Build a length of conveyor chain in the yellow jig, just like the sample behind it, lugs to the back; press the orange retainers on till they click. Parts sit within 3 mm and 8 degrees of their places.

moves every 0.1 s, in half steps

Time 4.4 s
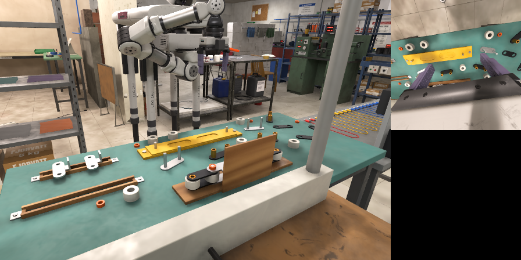C522 R516535490500600500582500558110e432507503

R500500500500500500460
R502502501500504500460
R506506500500508500460
R514514501500518500500
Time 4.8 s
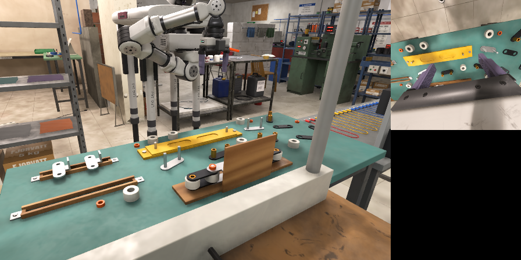C522 R517536490500600500584500554095e433507503

R521522502500528500460
R525526503500534500460
R529528503500538500460e517500485
R529530503500540500460e520508478
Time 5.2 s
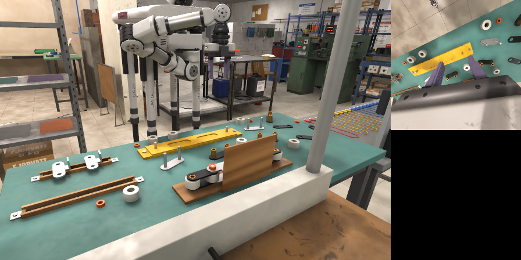C522 R522540490500600500594500534056e435504502

R531530504500538500471
R529530503500538500500
R529528503498538499500e519504484
R529530503498540499500e522516477
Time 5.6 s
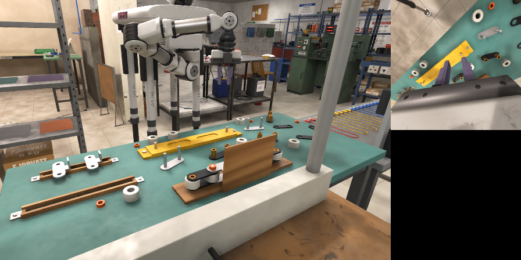C522 R528547491500600500600500506027e440504499

R529530503501540498500e524514477
R529528503501538498500e523518475
R528528505500538500500e524512477
R531530504500538500500e527514476
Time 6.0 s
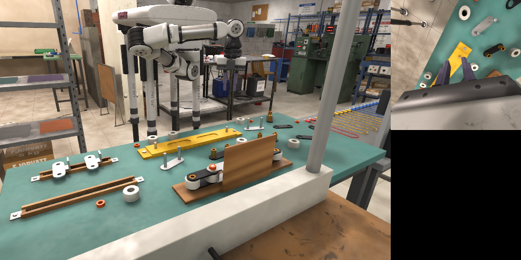C522 R535554492500600500597500474027e445507493

R529530503500540500500e527522474
R529530503498540499500
R529530503498538499500e526506484
R531530504500538500500e529520477
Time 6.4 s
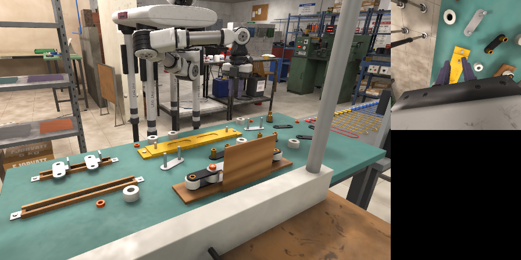C522 R541560492500600500585500448027e451509489

R533534504501540498500e533522477
R535536503500540500500
R535534503500538500500
R535532503498538499500e532508485
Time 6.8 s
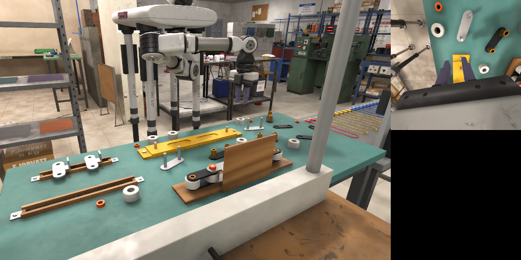C522 R549568493499600500567500425027e458511485

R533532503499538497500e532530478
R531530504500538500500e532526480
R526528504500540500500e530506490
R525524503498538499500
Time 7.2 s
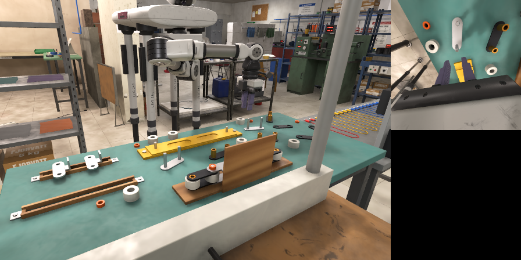C522 R555574494499600500542500409027e465515482

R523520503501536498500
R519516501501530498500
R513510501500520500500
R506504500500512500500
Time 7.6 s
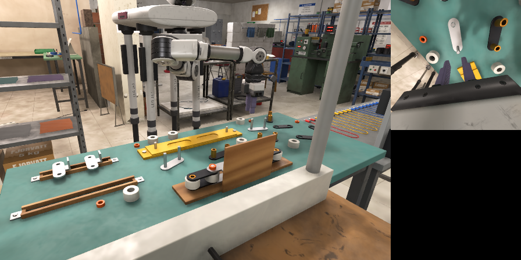C522 R558577494500600500525500403027e469514481

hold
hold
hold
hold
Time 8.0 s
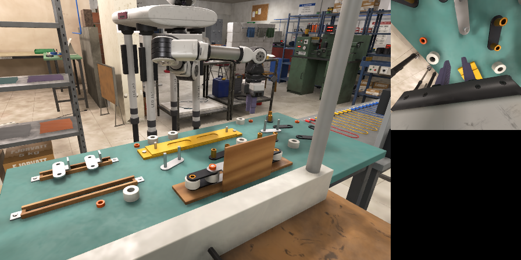C522 R558577494500600500523500403027e469514481

hold
R512502496
R527506491
R548512483499502502500
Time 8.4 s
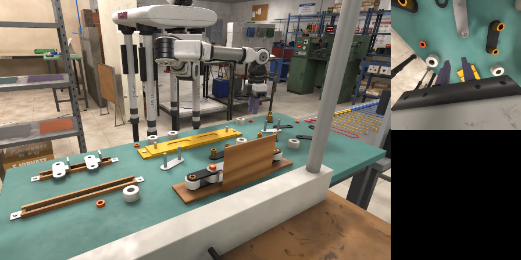C522 R562578493500600500523500403027e472514480

R563514478499504502500
R557512482500504500500
R538508487
R518502492498502499500
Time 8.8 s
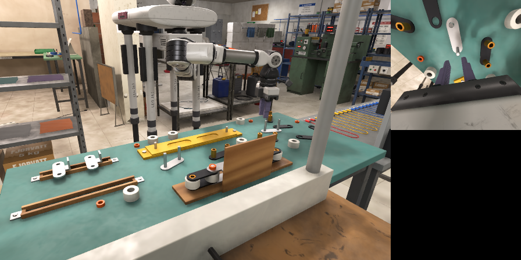C522 R572580489499600500521500402027e483516479

R505500498
hold
hold
hold
R505508498
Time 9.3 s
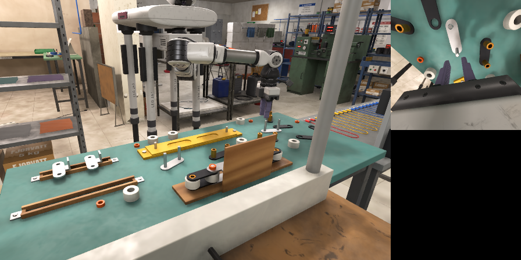C522 R573580489499600499520500402027e484516479

R513518494501500498500
R513538494
R510552496
R505554498
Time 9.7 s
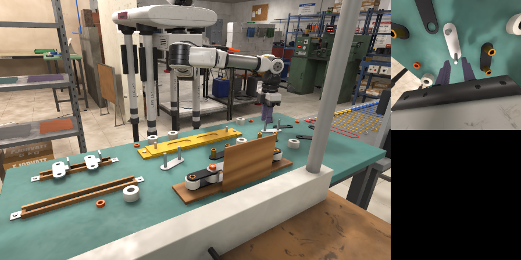C522 R575588488500600500520500402027e486519477

R503548499
R500536500
R500522500
R500510500
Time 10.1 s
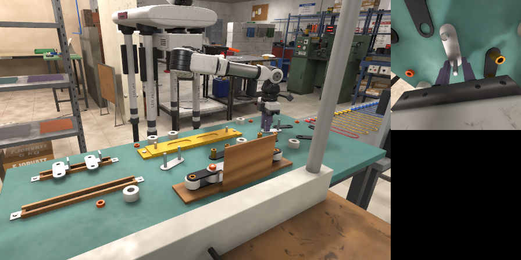C522 R575595488500600500520500402027e487523476

hold
hold
R500500500502500501473
hold
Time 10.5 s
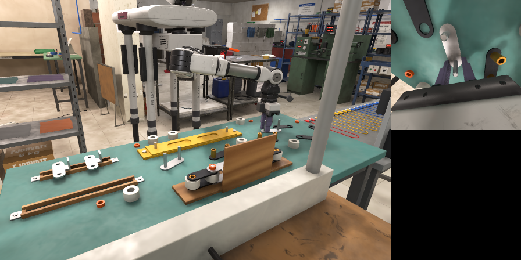C522 R575596488500600500520500402027e487524476

hold
hold
hold
hold
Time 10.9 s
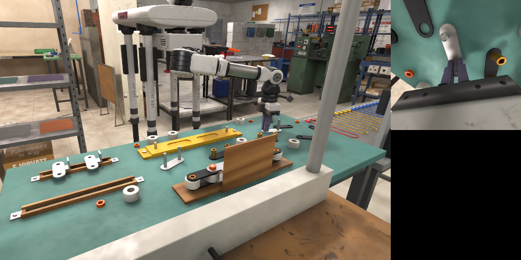C522 R575596488500600501520501402010e487524476

hold
hold
R500486500
R500470500
R498442499498496499500
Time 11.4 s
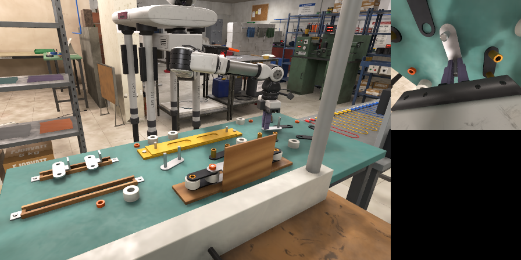C522 R575592488500600500521501402010e487522477

R493422497498494499500
R475418492500492500500
R455432484503490499500
R431456474501488498500
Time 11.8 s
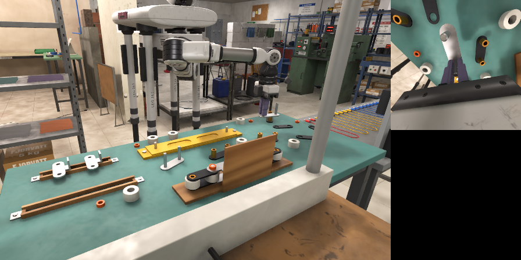C522 R568576485501600500527500404010e480515479

R413478465500488500500
R405492462500488500500
R403498463500488500500
R403500463499490502500
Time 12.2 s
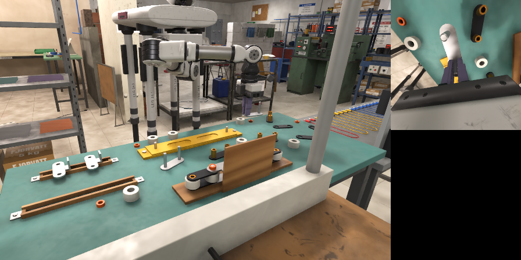C522 R551575479501600500535500406010e460516483

R401500463499490502500
R403500463500490500500
R403500461500490500500
R403500461500490500500
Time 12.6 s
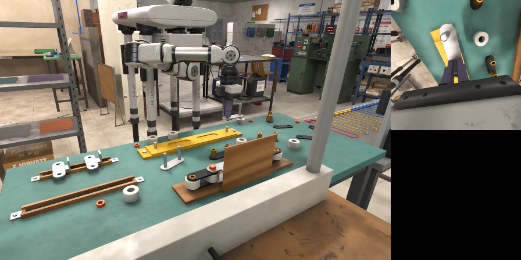C522 R527575470501600500543499410010e442519491

R403500461500490500500
R406508465500490500500
R416518468499490502500
R440526478499490502500
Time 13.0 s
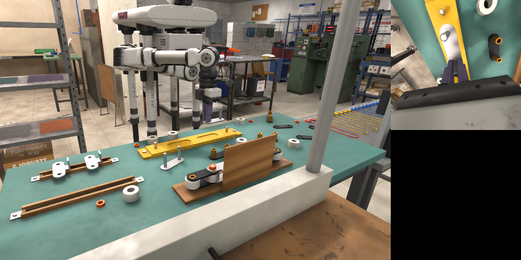C522 R508578463500600499549499413010e427524500

R467528487500492500500
R485522494
R494514498
hold
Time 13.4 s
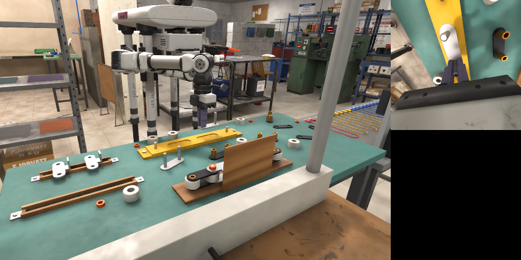C522 R505582462501600500552499414010e424527502

hold
hold
hold
R500500500
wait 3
R498504499502504501500
R496514500501506503500
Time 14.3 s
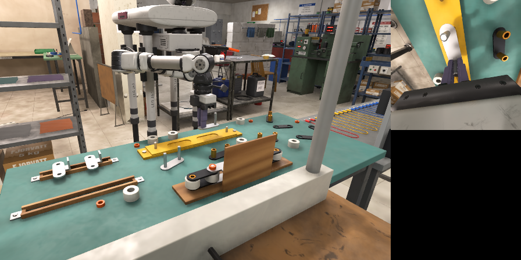C522 R505582461500600500551500414010e425527502

R497530501
R497542501500502500500
R500538500
R498528499
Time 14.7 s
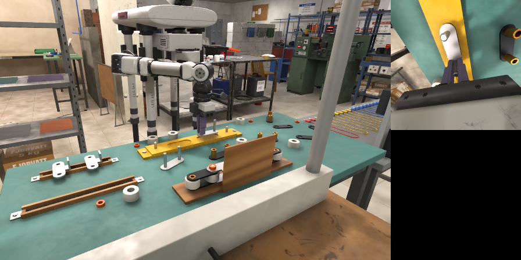C522 R505590462499600500549500413010e424530501

R500518500
R500514500
hold
R500502500
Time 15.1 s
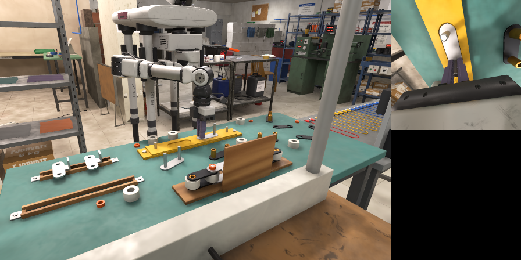C522 R505593462500600500549500413010e424532501

hold
hold
hold
R500500500500500500517
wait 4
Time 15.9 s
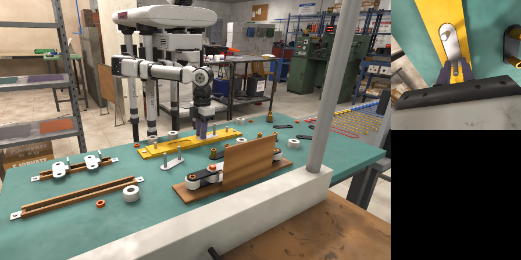C522 R505593462500600500549500413027e424532501

hold
R500492500
R500478500
R498452499
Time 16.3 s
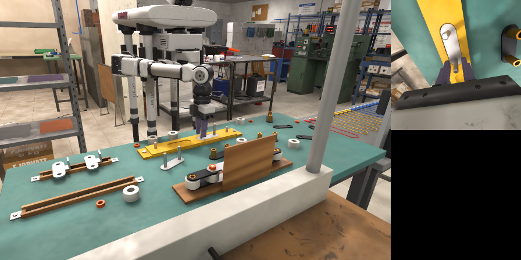C522 R505590462500600500549500413027e424531501

R497426497500496500500
R491422484500492500500
R479440461500486500500
R466466435502484501500
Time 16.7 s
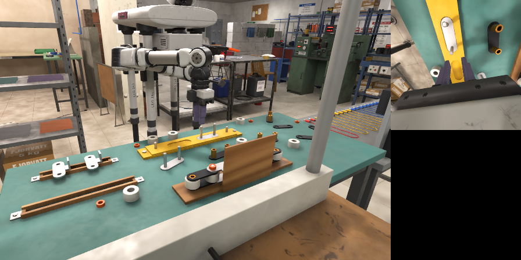C522 R501576456500600500555500417027e425525502

R452486414502484501500
R446498403500482500500
R442502402497482501500
R442504402499484502500
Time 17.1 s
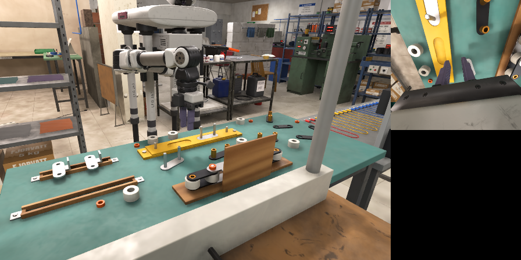C522 R490575436499600500565501424027e427526500

R443504400499484502500
R445508400498484499500
R445516405498484499500
R456522422497486501500
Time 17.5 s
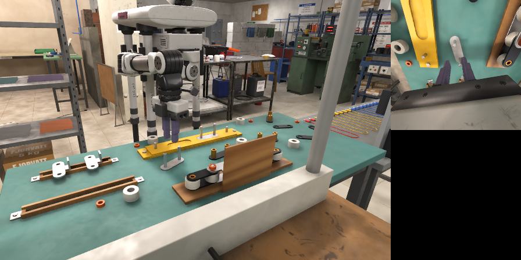C522 R478577416500600501574501432027e433529494

R471522448499488502500
R485516473499492502500
R494508489
hold
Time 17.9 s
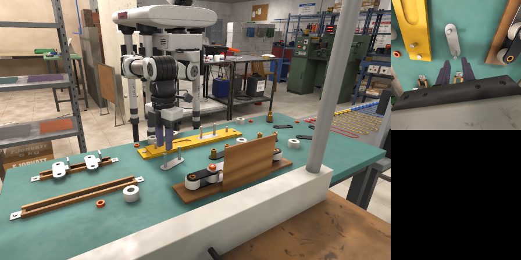C522 R476580411499600501577501436027e437531491

hold
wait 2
R500510500498500499500
R499522502
R499542502498502499500
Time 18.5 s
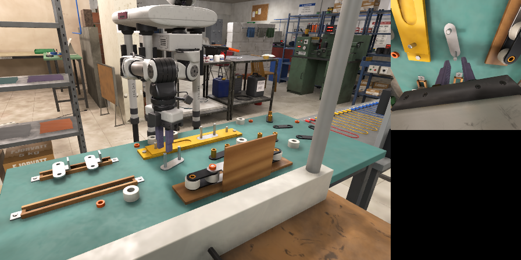C522 R476582411499600500577500436027e436532491

R499556502
R498558499
R498548499
R500534500
